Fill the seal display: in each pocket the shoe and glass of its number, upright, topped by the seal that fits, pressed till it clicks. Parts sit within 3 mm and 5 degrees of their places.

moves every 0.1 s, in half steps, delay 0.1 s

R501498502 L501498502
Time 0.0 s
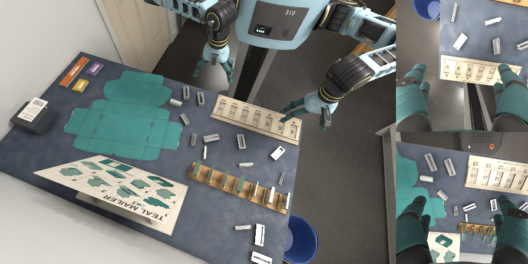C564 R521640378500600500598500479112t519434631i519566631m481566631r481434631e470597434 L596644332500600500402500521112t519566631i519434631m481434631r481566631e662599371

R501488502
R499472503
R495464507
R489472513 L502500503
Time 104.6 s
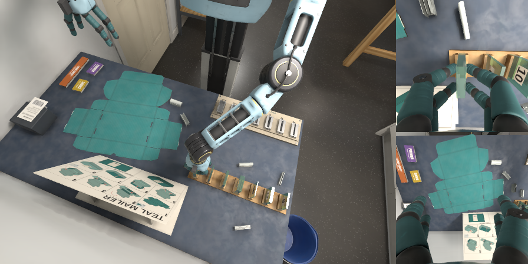C564 R422607388500600500594500465112t519434631i519566631m481566631r481434631e405565462 L507688302500600500594500466009t519511630i519487631m481486631r481511631e565604344

L516444523500514500500
L522460534500524500500
L526478541500536500500
L526492541502544499500
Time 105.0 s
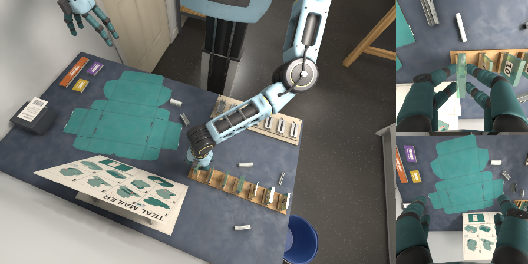C564 R422607388500600500594500465112t519434631i519566631m481566631r481434631e405565462 L508680305500600499592500460009t519512630i519487631m481486631r481511631e572602341

L525496539503548501500
L524498537503548501500
L524498537500548500500e532492495
L524498537500548500500
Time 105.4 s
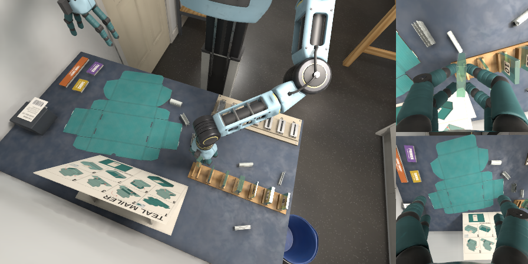C564 R422607388500600500594500465112t519434631i519566631m481566631r481434631e405565462 L512679311500600500578500437009t519512630i519487631m481486631r481511631e580602341

L524496537500548500500
L523498535502546499500
L523498535502546499500
L521498536502546499500
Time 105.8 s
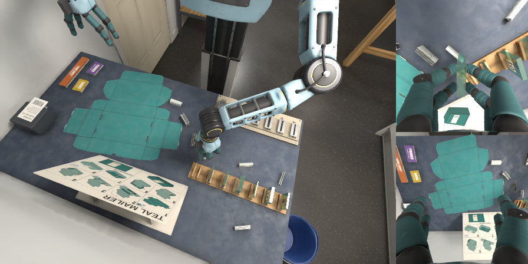C564 R422607388500600500594500465112t519434631i519566631m481566631r481434631e405565462 L516679318500600499556500417009t519512630i519487631m481486631r481511631e586601340

L523498535500548500500
L523496535500548500500
L523498535500548500500
L524498537502546499500
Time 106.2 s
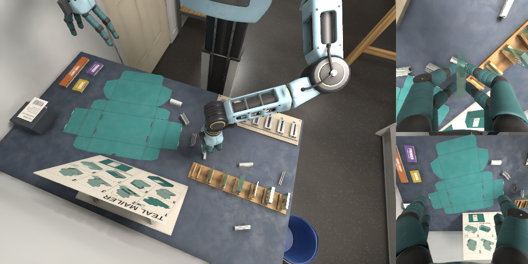C564 R422607388500600500594500465112t519434631i519566631m481566631r481434631e405565462 L519679324500600499531499405009t519512630i519487631m481486631r481511631e590600340

L523498535502546499500
L523498535502546499500
L523496535500548500500
L523498535500548500500
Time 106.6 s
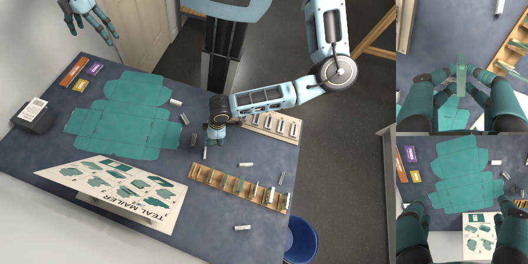C564 R422607388500600500594500465112t519434631i519566631m481566631r481434631e405565462 L523679330500600500500500400009t519512630i519487631m481486631r481511631e595599340

L524498537500548500500
L523498535500546500500
L522498538500546500500
L521498536502546499500
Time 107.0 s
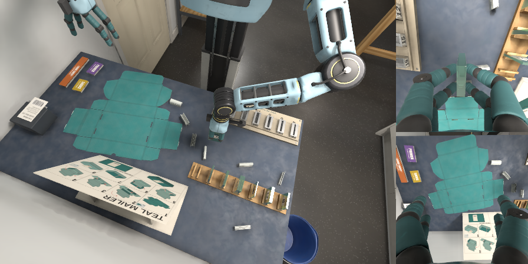C564 R422607388500600500594500465112t519434631i519566631m481566631r481434631e405565462 L526679336500600499475499403009t519512630i519487631m481486631r481511631e598598341

L522498538502548499500
L523498535502548499500e514486497
L523498535500548500500
L522496534500546500500
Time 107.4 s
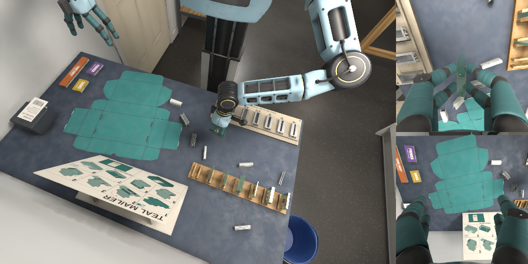C564 R422607388500600500594500465112t519434631i519566631m481566631r481434631e404565462 L530679342500600500446500416009t519512630i519487631m481486631r481511631e602596341

L523496535500546500500
L523498535500546500500
L521498536500548500500
L521498536502548499500
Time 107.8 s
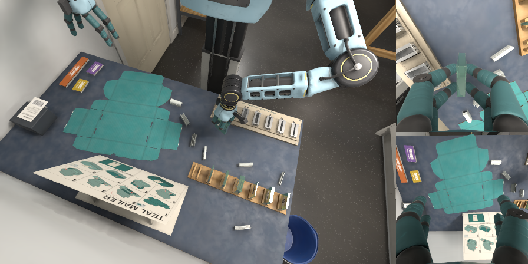C564 R422607388500600500594500465112t519434631i519566631m481566631r481434631e405565462 L533678347500600499427500432009t519512630i519487631m481486631r481511631e604595341

L523498535502548499500
L524498537502546499500t500485493m500528484
L524498537500546500500
L523498535500546500500
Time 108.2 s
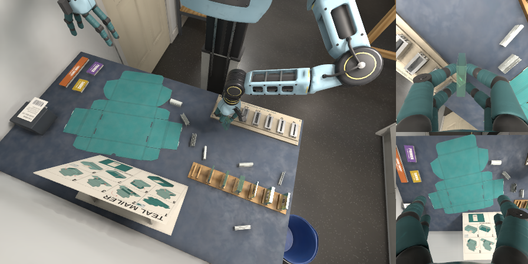C564 R422607388500600500594500465112t519434631i519566631m481566631r481434631e405565462 L537678354500600500410500455009t519512630i519487631m481486631r481511631e606594341

L522498534500544500500
L514498524500532500500
L508498514
hold
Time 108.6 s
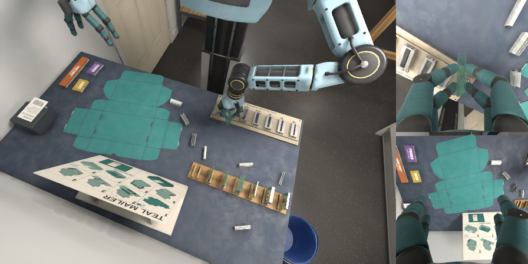C564 R423607388500600500594500465112t519434631i519566631m481566631r481434631e404565461 L540678359500600499402500481009t519512630i519487631m481486631r481511631e608593342

hold
hold
L509498511502516499500e498492497
L514498524500532500500e501490497
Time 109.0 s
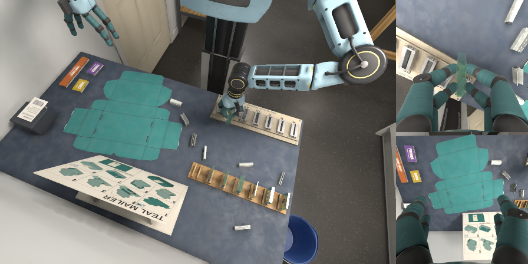C564 R422607388500600500594500465112t519434631i519566631m481566631r481434631e404565461 L540678360500600500402500482009t519512630i519487631m481486631r481511631e608593342

L520498535500544500500e503490498
L521498536501546502500e507492500
L524498537500546500500
L525498539500546500500
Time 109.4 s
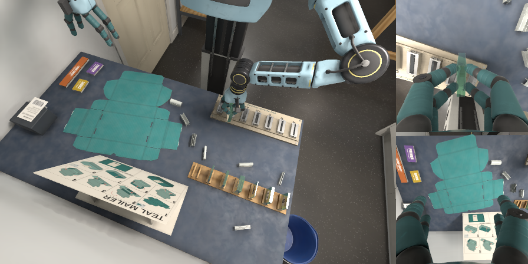C564 R423607389500600500594500465112t519434631i519566631m481566631r481434631e405565462 L543678365500600500400500507009t519512630i519487631m481486631r481511631e608591342

L529498546500544500500
L530502552502538499500
L528512549502526499500
L524522537502514499500
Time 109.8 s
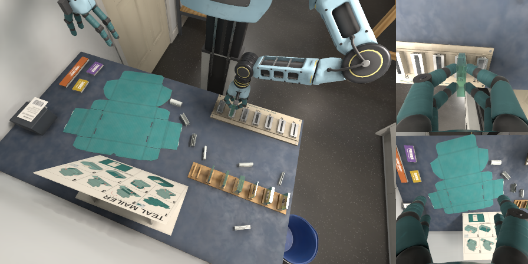C564 R423607388500600500594500465112t519434631i519566631m481566631r481434631e405565462 L548679373500600500406500533009t519512630i519487631m481486631r481511631e610592343

L513518523
L506510510
L502502503
hold
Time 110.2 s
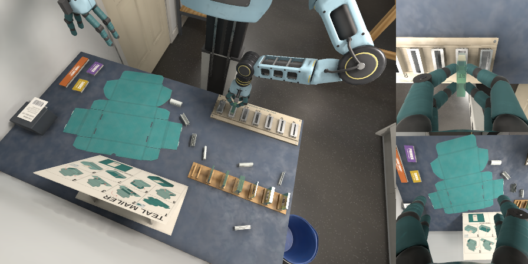C564 R423607388500600500594500465112t519434631i519566631m481566631r481434631e404565461 L550681376500600500406500535009t519512630i519487631m481486631r481511631e610593343

hold
L501502497503498498500
L499504494509498495500
L498508492509498495500
L497508495507498496500
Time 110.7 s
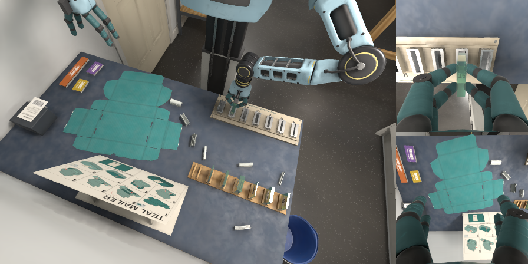C564 R423607389500600500594500465112t519434631i519566631m481566631r481434631e404565461 L550682376501600502406501535009t519512630i519487631m481486631r481511631e610593343

L500506496
L501504497
L503508501495500503500
L504514507490500503500
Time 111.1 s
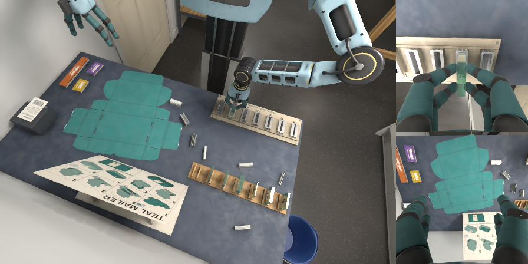C564 R422607388500600500594500465112t519434631i519566631m481566631r481434631e405565462 L549683375503600506406501534009t519512630i519487631m481486631r481511631e609593343

L505520509490500503500
L504522507
L502516503t500486494i500528484
L502508503
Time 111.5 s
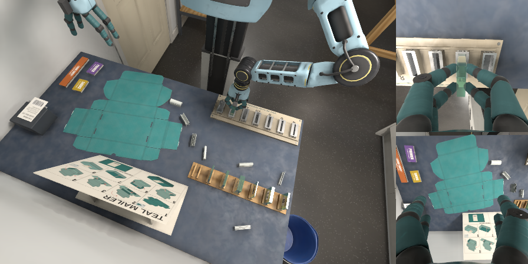C564 R423607389500600500594500465112t519434631i519566631m481566631r481434631e404565461 L550686375502600501406501534009t519512630i519487631m481486631r481511631e608595344

hold
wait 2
L503500501t500493497i500515493m500515493r500485493
Lt500500499i500501500m500499500r500499500
Lt500502500i500498500m500498500r500502500
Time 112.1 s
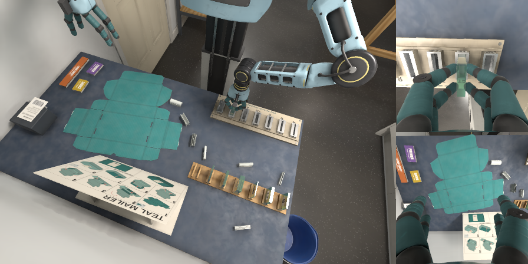C564 R423607388500600500594500465112t519434631i519566631m481566631r481434631e404565461 L550688376502600501406501534010t519512630i519487631m481486631r481512631e608596344

Lt500504500i500496500m500496500r500504500
Lt500507501i500494500m500494500r500509500
Lt500507501i500494500m500494500r500509500
L501500502t500504501i500496500m500497500r500506500
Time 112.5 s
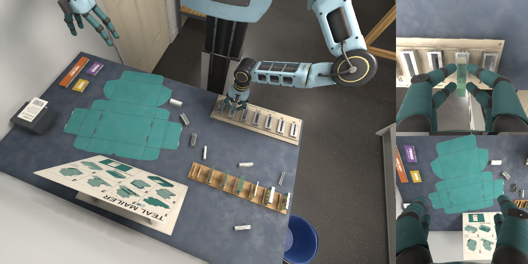C564 R422607388500600500594500465112t519434631i519566631m481566631r481434631e404565461 L550688375502600501406501534018t519517630i519483631m481482631r481516631e608596344

Lr500502500
L501488502
L500468500e505482493
L498454492499500503500t500497499i500503499m500503499r500496499e508472491
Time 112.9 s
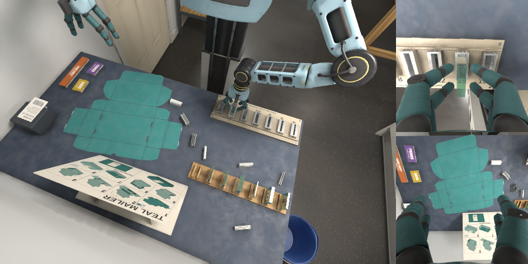C564 R423607388500600500594500465112t519434631i519566631m481566631r481434631e404565461 L550687376502600501406501534026t519521631i519479631m481479631r481522631e608596344

L494452481t500493497i500510497m500510497r500489496
L487464457499500503500t500497499i500504499m500503499r500496499
L476478431t500494498i500509497m500509497r500491497
L466488404498500501500t500503502i500497502m500497502r500504502
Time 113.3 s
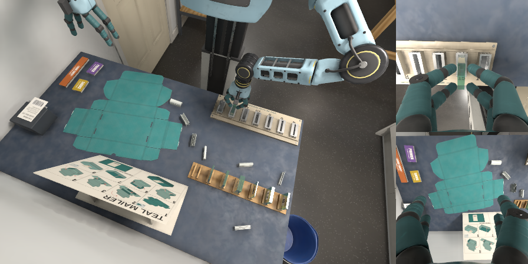C564 R423607388500600500594500465112t519434631i519566631m481566631r481434631e404565461 L548680372500600501406500534015t519516630i519485629m481484629r481515629e610591342

L459494388
L456494380i500495502
L454496376t500501500
L456494375r500501500e460482479
